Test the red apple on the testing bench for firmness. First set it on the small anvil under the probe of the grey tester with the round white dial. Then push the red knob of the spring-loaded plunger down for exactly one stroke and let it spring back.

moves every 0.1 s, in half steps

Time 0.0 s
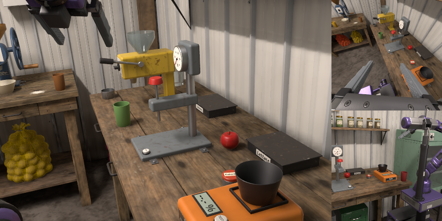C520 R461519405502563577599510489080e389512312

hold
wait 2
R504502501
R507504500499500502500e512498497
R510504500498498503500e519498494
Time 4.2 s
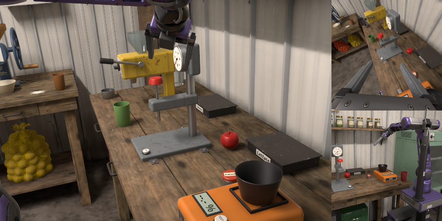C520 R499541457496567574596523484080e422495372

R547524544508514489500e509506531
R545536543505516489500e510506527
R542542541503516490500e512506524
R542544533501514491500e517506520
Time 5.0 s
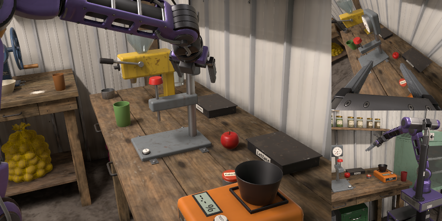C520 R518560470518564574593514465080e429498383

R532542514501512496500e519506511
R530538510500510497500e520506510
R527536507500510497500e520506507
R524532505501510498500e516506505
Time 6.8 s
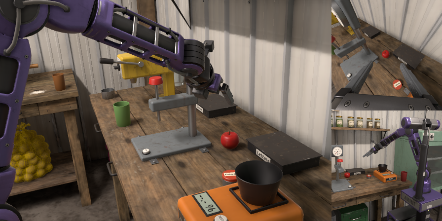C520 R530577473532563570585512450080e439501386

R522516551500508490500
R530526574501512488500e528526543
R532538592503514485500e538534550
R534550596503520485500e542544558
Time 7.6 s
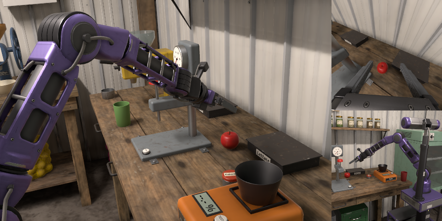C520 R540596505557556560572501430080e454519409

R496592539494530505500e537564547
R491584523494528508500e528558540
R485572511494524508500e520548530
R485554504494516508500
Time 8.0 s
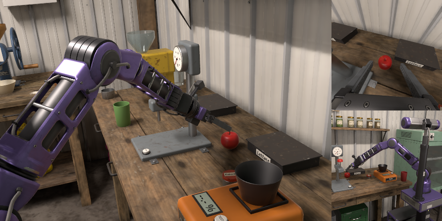C520 R538617512566562542553501415080e460531417

R492532501496510505500
hold
hold
hold
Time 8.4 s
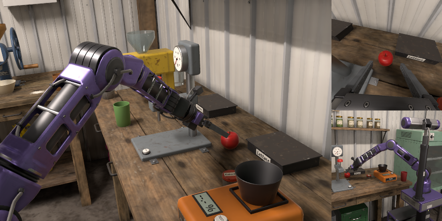C520 R537621512567564538549500413080e461534419

hold
R505510504
R512520511
R521534518
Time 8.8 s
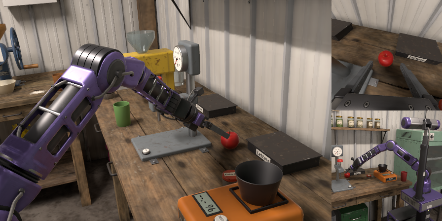C520 R538623513567564538549500413080e462536420

R530542524
R536546526
R538544525
R535534520
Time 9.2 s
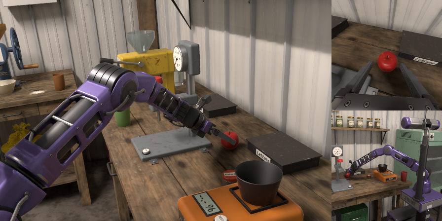C520 R545632518567564537549500413080e467549425

R528526516500500500460
R518518513500498500460
R514514508500498500460
R508508506500500500460
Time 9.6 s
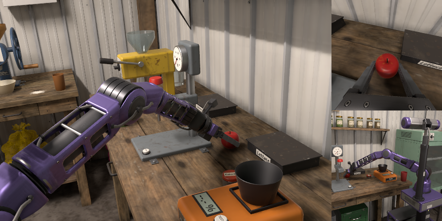C520 R550636521567564538549500413061e470557426

R503508502500500500490
R500508500500500500490
R500508500500500500490
hold
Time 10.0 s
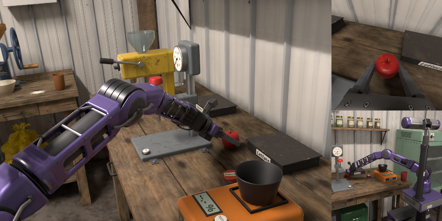C520 R550636521567564538549500413060e470557426

hold
hold
hold
R491494499
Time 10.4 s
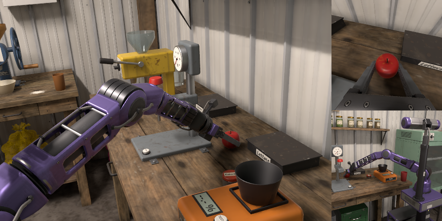C520 R551636521567564538549500413060e470557426

R481478496
R461452492499498502500
R444438489500496500500
R422440485500496500500
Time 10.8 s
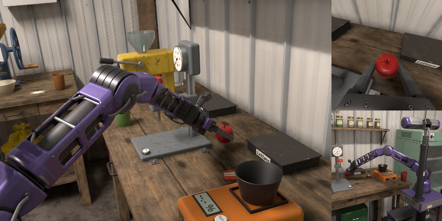C520 R543628520566564539551500414060e466546424

R404454482
R396470479500498500500
R390486482500496500500
R387496485499496502500
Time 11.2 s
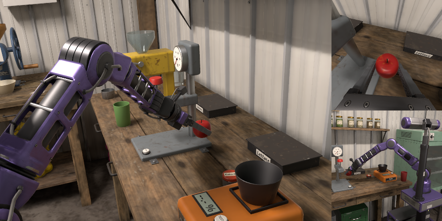C520 R521621516565564541553500415060e454530420

R385500491499496502500
R386502501
R387506512500498500500
R389508523498496499500
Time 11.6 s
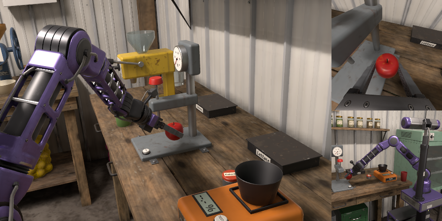C520 R497621516564564542555501416060e444524421

R393508528498496499500
R402508533500496500500
R420508531
R442506525
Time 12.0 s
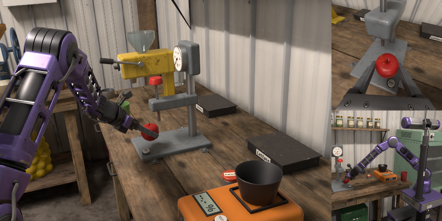C520 R476623522563564544557500418060e437526425

R463504517500498500500
R484502508
R495500504
hold
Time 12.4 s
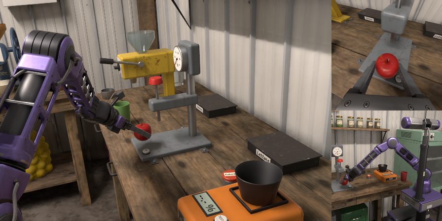C520 R471624525563564544558500418060e435527427

hold
R510506507
R518514516
R528522523
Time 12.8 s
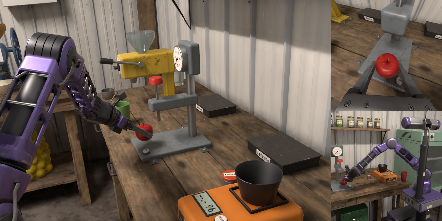C520 R473625526563564544557500418060e436529428

R534522528
R536520529
R534514528
R529510521
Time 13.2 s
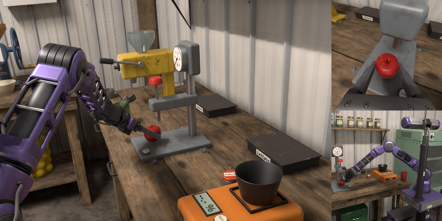C520 R480629532563564544557500418060e439536432

R523512516
R513512509
R505512504500500500520e495508506
R500506500
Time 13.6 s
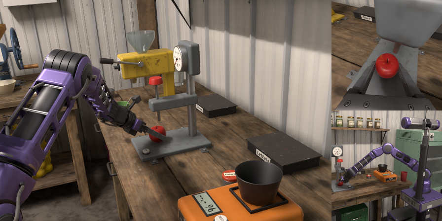C520 R484632534563564544557500418067e440539434

hold
hold
hold
hold
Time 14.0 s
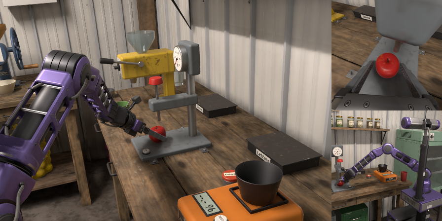C520 R484632535563564544557500418080e440539434

R490490493
R479478485
R463464476
R455454467
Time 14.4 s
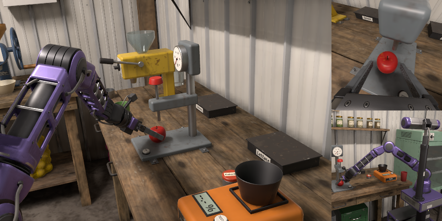C520 R479628531563564544558500418080e438534431

R452438465
R456428468500498500460
R470416476499496502460
R486402485498492503460
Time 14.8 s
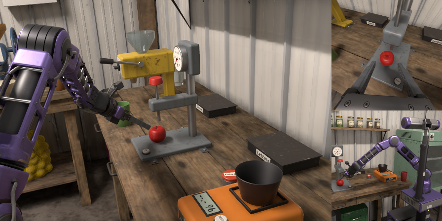C520 R470613525562564545559500419058e434522422

R500394493498490503460
R505392496496490502460
R504392498496490502471
R504392498499490502500
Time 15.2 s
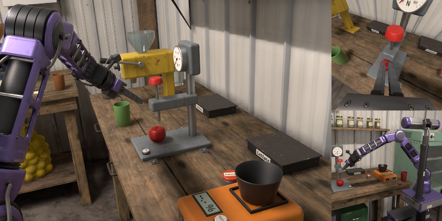C520 R471589524557567548565500424000e436513411

R510396500499490502500
R516406505499492502500
R527434514499492502500
R538458523497494500500
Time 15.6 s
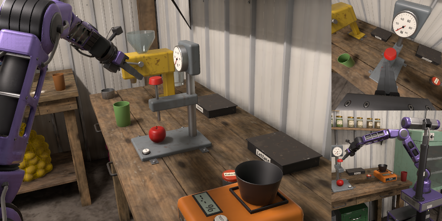C520 R474570525552568552570500429000e438509405

R550486529497494500500
R554504534499494502500
R543514529
R525518520
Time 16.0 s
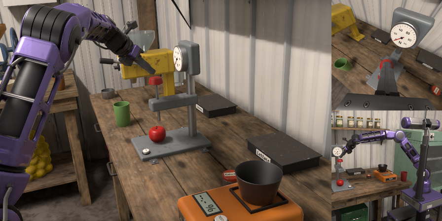C520 R485569532550569552572500431000e444515410

R509510509
R503504502
hold
R500500500
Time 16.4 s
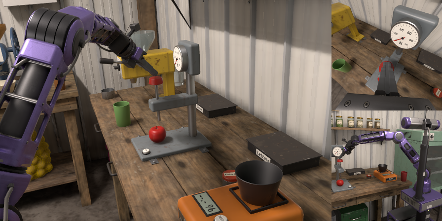C520 R486571533550569552572500431000e445516411

R500502500
R500510500
R500522500
R500530500
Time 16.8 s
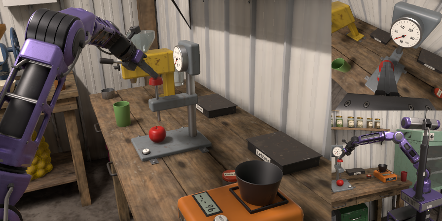C520 R486573533550569553572500431000e445516412

R500534500
R500540500
R500544500
R500544500
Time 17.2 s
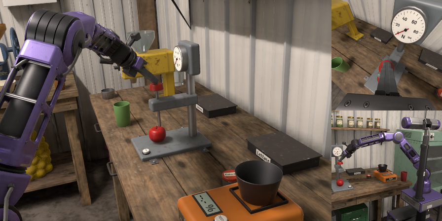C520 R486578533551568554572500431000e445517412

R500546500
R500548500
R500548500
R500556500
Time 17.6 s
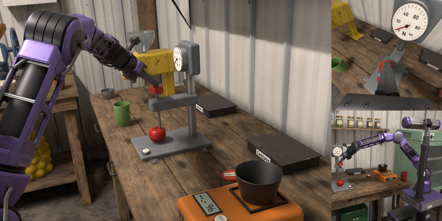C520 R486580533551566555572501431000e445517413

R500562500
R500564500
hold
hold
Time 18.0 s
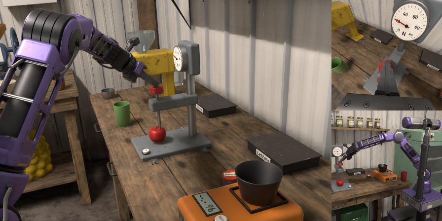C520 R486581533552564556572501431000e444517412

hold
hold
hold
R500548500
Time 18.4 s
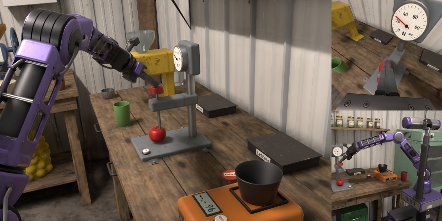C520 R486581533552564556572501431000e444517412

R500530500
R500506500
R500482500
R500460500
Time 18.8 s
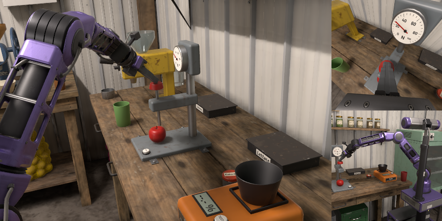C520 R486577533551567554572500431000e445517412

R498452499496500502540
R491446491499500502540
R480446480499500502540
R462452457499500502540
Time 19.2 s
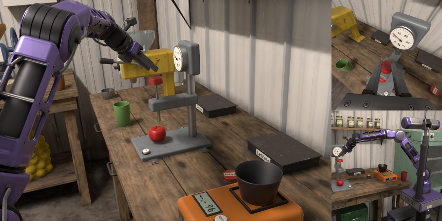C520 R484566531550569553572500431027e444514409

R444464442500500500540
R440470436500500500538
R446478441
R462486457
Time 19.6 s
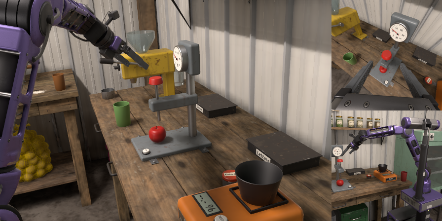C520 R471558517550569553573500431080e437504396

R473490473
R489498487
R498500496
hold
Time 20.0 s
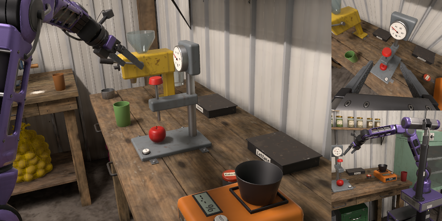C520 R469557515550569553573500431080e434502393

hold
hold
hold
hold
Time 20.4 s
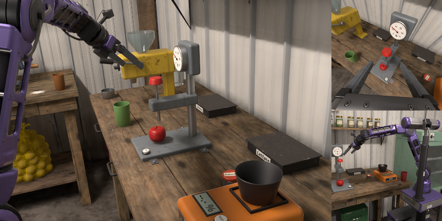C520 R469557515550569553573500431080e434502393

hold
hold
hold
hold
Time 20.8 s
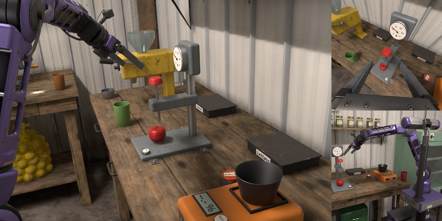C520 R469557515550569553573500431080e434502393

done
